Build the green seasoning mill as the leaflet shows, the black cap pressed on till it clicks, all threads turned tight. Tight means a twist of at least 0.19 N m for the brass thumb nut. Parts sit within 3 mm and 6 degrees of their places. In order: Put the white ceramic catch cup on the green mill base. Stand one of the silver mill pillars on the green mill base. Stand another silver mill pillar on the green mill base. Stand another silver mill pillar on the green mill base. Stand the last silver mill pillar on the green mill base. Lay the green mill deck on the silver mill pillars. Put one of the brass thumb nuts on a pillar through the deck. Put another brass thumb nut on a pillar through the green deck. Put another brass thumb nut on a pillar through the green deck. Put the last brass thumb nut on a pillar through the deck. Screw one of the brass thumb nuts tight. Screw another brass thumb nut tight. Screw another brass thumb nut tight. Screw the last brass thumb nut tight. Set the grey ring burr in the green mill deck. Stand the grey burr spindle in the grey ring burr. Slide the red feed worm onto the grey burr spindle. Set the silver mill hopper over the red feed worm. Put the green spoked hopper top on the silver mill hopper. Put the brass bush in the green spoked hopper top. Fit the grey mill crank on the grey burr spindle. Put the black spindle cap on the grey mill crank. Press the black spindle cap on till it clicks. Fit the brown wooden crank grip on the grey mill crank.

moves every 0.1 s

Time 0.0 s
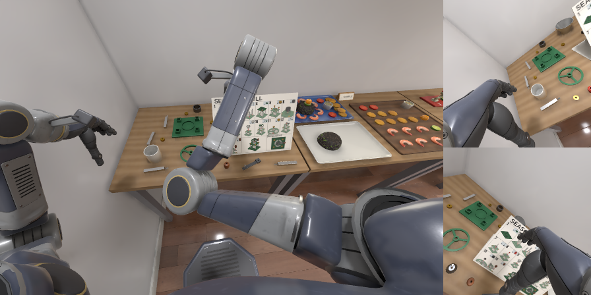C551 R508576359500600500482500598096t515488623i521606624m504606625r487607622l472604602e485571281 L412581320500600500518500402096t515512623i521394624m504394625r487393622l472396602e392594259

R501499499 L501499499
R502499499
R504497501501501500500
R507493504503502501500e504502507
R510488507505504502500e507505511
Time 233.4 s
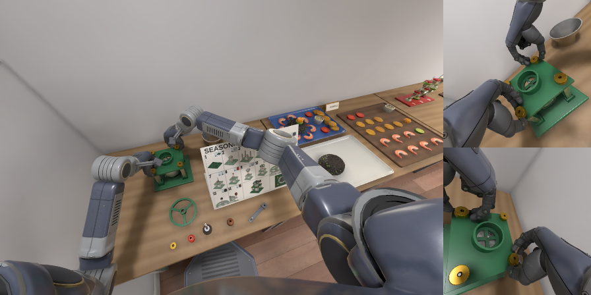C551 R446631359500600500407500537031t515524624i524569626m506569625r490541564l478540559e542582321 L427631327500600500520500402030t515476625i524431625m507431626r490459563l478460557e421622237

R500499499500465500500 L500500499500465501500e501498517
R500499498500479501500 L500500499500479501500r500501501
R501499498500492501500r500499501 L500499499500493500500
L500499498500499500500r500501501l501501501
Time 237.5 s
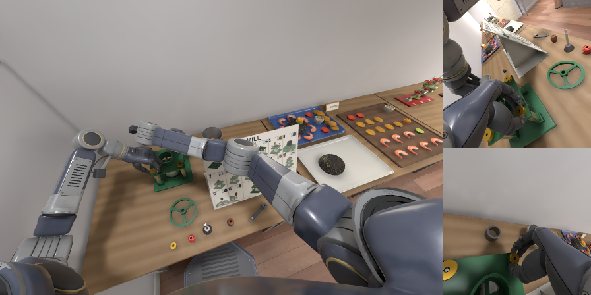C552 R447631359500600500529500596017t514529624i524561626m506561625r490543556l478542551e515581310 L427631326500600500404500473018t515471624i524438625m506438626r490457556l478458551e396603250

R501499499500500500500e500485507
Re500488505
hold
hold
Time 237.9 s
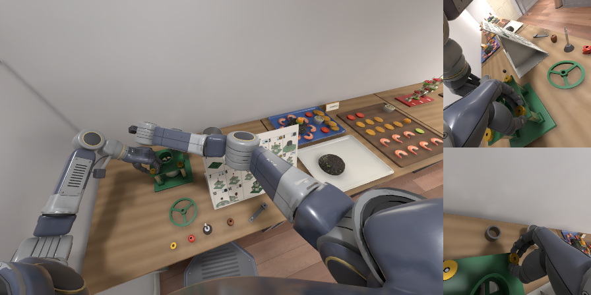C551 R447631359500600501529499596017t514529624i524561626m506561625r490543556l478542551e516577313 L427631326501600500404501473018t515471624i524438625m506438626r490457556l478458551e396603250

R502499499t504513497m500494497 L502499500t499490498i499504499m500505498
Rt502505499i499497499m500497499 L502499500500500501500t500496499i500502499m500502499
R502498499t500499500i500501500m500501500 Lt500501500i500499500m500499500e497496501
R502498499499498500500t500498500i500502500m500502500 L502499500500498500500t500502500i500498500m500498500
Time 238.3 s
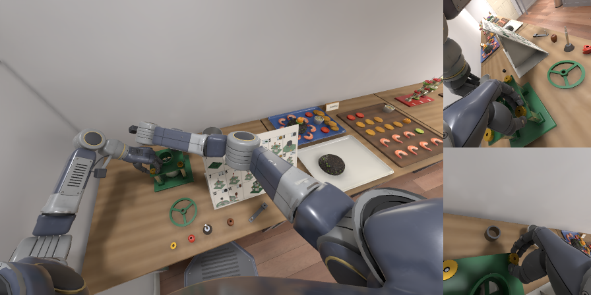C551 R447631359500600500529500596020t514527624i524563626m506562626r490543556l478542551e516577313 L428631326500600500404500472020t515472625i524437625m506437626r490457556l478458551e395602250

R502499499499491500500t500497500i500503500m500503500 L501499500500491500500t500502500i500496500m500496500
R502499499500483500500t500496500i500504500m500504500 L501499499500483500500t499503500i500496500m500496500
R502499500500470500500t500496500i500506500m500506500r500498504l500499501 L502499499500471500500t500504500i500495500m500494500r500500503l500501503
R502499499500460501500t500499500r500499503l500498505e541508513 L502499499500460501500t500502500r500501504
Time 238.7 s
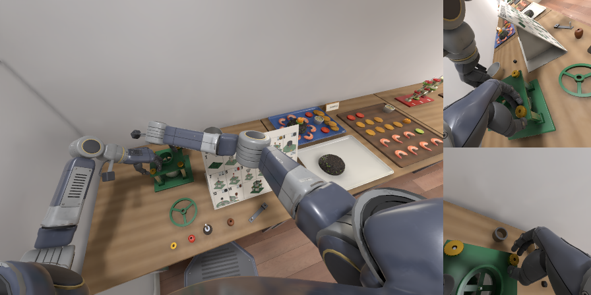C551 R447631359501600499494501600029t514523624i524568626m506568626r490542558l478541552e524579316 L428631327500600500419500442029t515476625i524432625m506432626r490458557l478459552e398606245

R502499499500455501500r500498507l500499504 L502499499501455501500r500502507l501502506
R501499499500454501500l500499503e537503508 L501499499501454500500l500501504
R501500499500455500500r500500504l500500502 L501500500500455500500r499500504l500500503
R501500499500456500500r500500502 L500500500500456500500r500500502l500500502
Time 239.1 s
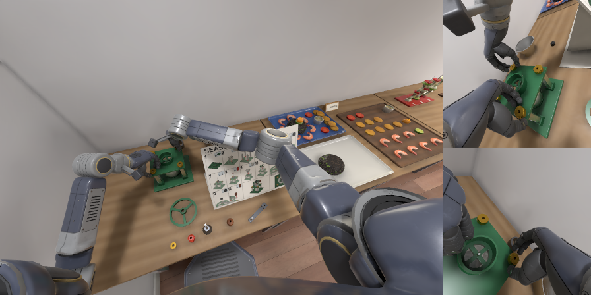C551 R447631359501600500433501574030t515524624i524570626m506569626r490541563l478540556e540581320 L427631327500600500474500403031t515476625i524431625m506430626r490459563l478460557e410616235

R500500499500459501500r500500502l501500502e515495504 L500500499500459500500r500500502e524514499
R501499500500462501500 L500499499500461501500
R501498500500463501500r500500502l500500502 L501499499500462501500r500500502l501500501
R501499500499462500500 L501500499500462500500
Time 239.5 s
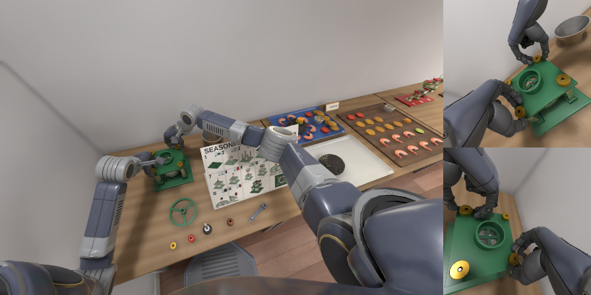C551 R447631359500600500403500525030t515524624i524570626m506569626r490541566l478540558e543580321 L427631327500600500533500405031t515476625i524431625m506430626r490459566l479460558e420621236

R501499499500464500500l500500501 L500500499500465500500
R500499498500477501500 L500499499500478501500l500501501
R500499498 L500499499500492501500
Rl501499501
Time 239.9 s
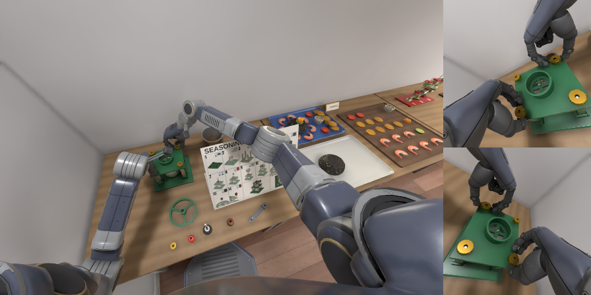C552 R447631359500600499400500497030t515524624i524570626m506569626r490541566l478540559e537579320 L427631326500600500557501418031t515476625i524431625m506430626r490459566l479461559e422622241

hold
hold
hold
Rt500505500i500494500m500495500 Lt500493500i500504500m500506500
R501500499 L500501499
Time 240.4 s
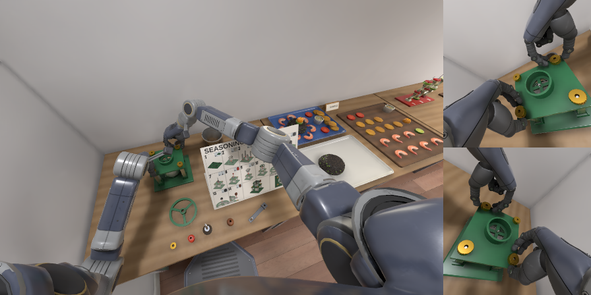C551 R446631359500600500400500498030t515524624i524570626m506569626r490541566l479539560e537579321 L427631327499600500557501417030t515476625i524431625m506430626r490459566l479461560e422622241

R500501499501500500500t500505500i500494500m500495500 L500501499499501499500i500505500m500506499
Rt501500500i500494500m500494500 Lt500500499i500505500m500506499
Rt500499500i500494500m500495500 L500500499i500505500m500501499
R501500499500502500500i500498500m500494500 L500500499500501500500i500505500e497499499
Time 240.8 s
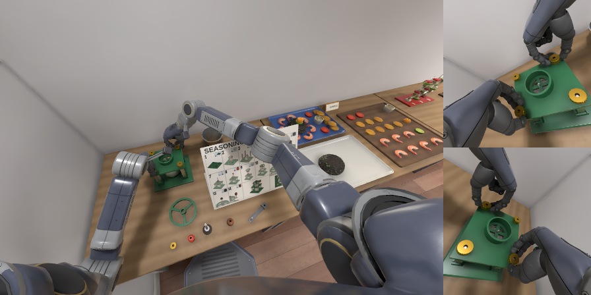C551 R446631359500600500400500498020t515526625i524562626m506562626r490541566l479539560e537579321 L427632327500600499556499417021t515473625i524438625m506437625r490459566l479461560e422622241

R501500499500508500500t501505499i499497499m500499499 L501499499500508500500i500501500e496499495
R502500499500516500500t501513497i499496498m500497498r500500498l500501498 L501499499501516500500t500492498i499502499m500503499r500500499l500500499
R502500499500526500500t502518495i498493497m500495497r500500497l500500497 L501500498501526500500t500487497i499504498m500506499r500500497l501500497
R501500499500534500500t503518495i498492497m500493497l501500497e510513496 L501499498500534500500t500492498i499502499m500504499e488496488
